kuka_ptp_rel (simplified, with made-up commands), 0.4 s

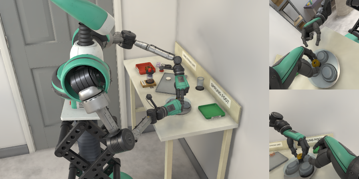R joints 26 20 -69 88 -71 -30 151, 476 126 87, 42 78 -46, 85 -16 50, 21, tips 16 22 124, 15 72 126, 7 44 74, -10 40 66, -21 39 59. L joints 68 51 -85 76 116 -57 -76, 498 209 66, 0 0 -100, -8 100 0, 25, tips 15 -27 124, 24 -68 126, 7 -67 125, -10 -43 56, -22 -42 51. Torso joints 330. Base. Camera 166 -1260 1020, 4 86 -51, 100 -7 -3

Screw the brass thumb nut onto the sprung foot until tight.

R: PTP_REL {A1 -0.04, A2 0.04, A3 0.00, A4 0.16, A5 0.09, A6 -0.06, A7 -0.16}
R: GRIP(21.2)
L: PTP_REL {A1 4.78, A2 -18.76, A3 -2.87, A4 -25.09, A5 -3.11, A6 -30.50, A7 -42.02}
L: GRIP(9.7)
L: SET_thumb({thumb_x 0.6, thumb_y -3.9, thumb_z -0.6})
L: SET_index({index_x 0.2, index_y 2.3, index_z -0.6})
L: SET_middle({middle_x -0.6, middle_y 1.9, middle_z -0.6})
